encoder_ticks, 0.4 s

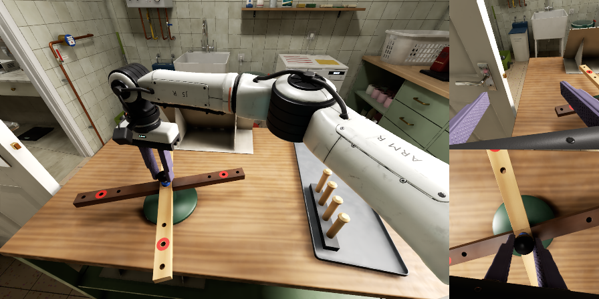R joints 97 -3 -94 56 -83 91 -92, 532 38 128, 1 -1 -100, 49 87 0, 33. L joints -6 61 51 134 -103 78 14, 450 397 331, 89 -16 -42, -17 -98 0, 128. Torso joints 342. Base. Camera 152 -25 502, 74 -23 -63, -30 -95 0
3150,2014,981,2680,1109,3079,1002,33,1974,2740,2628,3570,871,2931,2204,128,342,0,0,2048

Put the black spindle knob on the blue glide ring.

3145,2014,978,2682,1106,3073,1003,23,1974,2739,2628,3570,871,2931,2204,128,342,0,0,2048
